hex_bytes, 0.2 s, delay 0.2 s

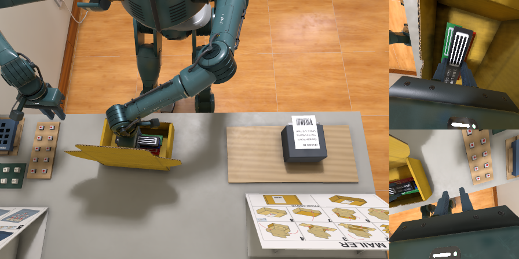R -473 824 330, -1 99 -17, -100 1 9, 26. L -237 927 278, 0 100 0, -9 0 -100, 32. Base. Camera 985, -4 95 32, 100 4 0

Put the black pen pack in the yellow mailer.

800800800800800800C2C802804802800800800FFC800800800
